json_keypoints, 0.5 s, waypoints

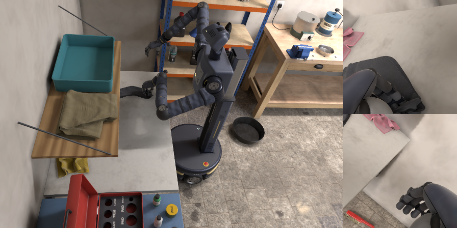R 394 -441 895, 9 1 -100, 99 10 9, 55, tips 15 12 124, 21 82 125, 4 82 125, -13 82 122, -27 84 109. L 434 -81 823, -5 3 -100, -86 51 6, 3, tips 14 -37 125, 21 -55 126, 4 -55 126, -13 -48 122, -28 -49 109. Base. Camera 598 1382 2204, -17 -66 -73, -99 10 13
{"right": {"points": [383.9, -442.2, 1014.7, 357.3, -444.8, 891.8, 431.6, -437.2, 898.5], "thumb": [15.1, 11.7, 124.5], "index": [20.7, 81.7, 125.3], "middle": [3.9, 81.7, 125.4], "ring": [-12.5, 82.1, 121.6], "little": [-27.4, 84.4, 109.3]}, "left": {"points": [440.2, -84.0, 942.3, 424.5, -74.8, 823.2, 444.3, -86.4, 821.9], "thumb": [14.4, -36.7, 125.4], "index": [21.3, -54.8, 126.2], "middle": [3.7, -54.6, 125.6], "ring": [-12.7, -48.3, 122.1], "little": [-27.9, -49.1, 108.7]}, "base": [0.0, 0.0, 0.000]}

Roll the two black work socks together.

{"right": {"points": [384.1, -442.4, 1014.4, 357.5, -445.0, 891.5, 431.8, -437.4, 898.1], "thumb": [15.1, 11.9, 124.5], "index": [20.8, 81.9, 125.6], "middle": [3.9, 82.5, 125.5], "ring": [-12.7, 81.7, 121.6], "little": [-27.2, 83.8, 109.2]}, "left": {"points": [479.4, -106.7, 960.1, 443.1, -85.0, 847.4, 459.7, -94.8, 841.9], "thumb": [17.4, -65.1, 113.7], "index": [19.9, -39.5, 119.9], "middle": [4.7, -47.4, 121.7], "ring": [-12.6, -48.5, 121.8], "little": [-27.8, -49.5, 109.2]}}
